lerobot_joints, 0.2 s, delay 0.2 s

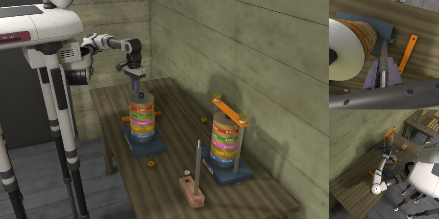R joints -64 94 71 144 72 97 83, 508 -41 1018, 0 -1 -100, -25 97 -1, 17. Torso joints 665. Base. Camera -88 -1309 1673, 45 75 -49, 85 -52 0
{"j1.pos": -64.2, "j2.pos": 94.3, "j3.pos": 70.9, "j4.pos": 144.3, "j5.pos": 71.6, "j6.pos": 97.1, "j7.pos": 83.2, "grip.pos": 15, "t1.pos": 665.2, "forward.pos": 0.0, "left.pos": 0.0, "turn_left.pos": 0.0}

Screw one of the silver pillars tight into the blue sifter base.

{"j1.pos": -64.5, "j2.pos": 94.0, "j3.pos": 70.7, "j4.pos": 144.5, "j5.pos": 71.9, "j6.pos": 97.0, "j7.pos": 83.8, "grip.pos": 27, "t1.pos": 665.2, "forward.pos": 0.1, "left.pos": 0.0, "turn_left.pos": 0.0}
